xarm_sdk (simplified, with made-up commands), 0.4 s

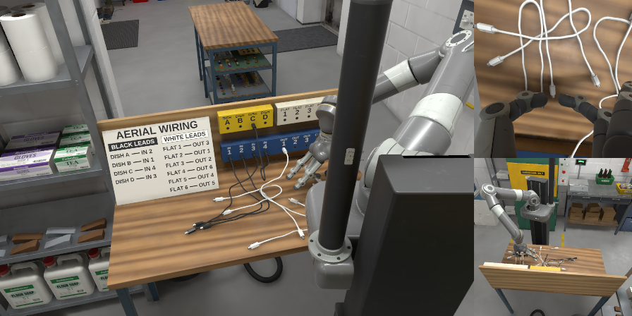R 484 69 85, 0 1 -100, -37 93 1, 17, tips 0 -21 158, 30 123 158, 0 19 160, -30 125 157. Base. Camera -558 301 944, 80 7 -59, 5 -100 -4
arm.set_servo_cartesian([483.9, 68.9, 85.1, 179.4, 0.1, -158.3])
arm.set_gripper_position(97)
arm.move_thumb(0.0, -21.4, 158.1)
arm.move_index(30.3, 123.3, 158.3)
arm.move_middle(0.0, 19.2, 159.9)
arm.move_ring(-30.3, 124.6, 157.0)
base.move(0.0, 0.0, 0.0)

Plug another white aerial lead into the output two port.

arm.set_servo_cartesian([483.9, 68.9, 68.2, 179.9, 0.1, -158.2])
arm.set_gripper_position(96)
arm.move_thumb(0.0, -21.9, 158.6)
arm.move_index(30.3, 125.1, 157.0)
arm.move_middle(0.0, 19.9, 160.3)
arm.move_ring(-30.3, 124.9, 157.3)
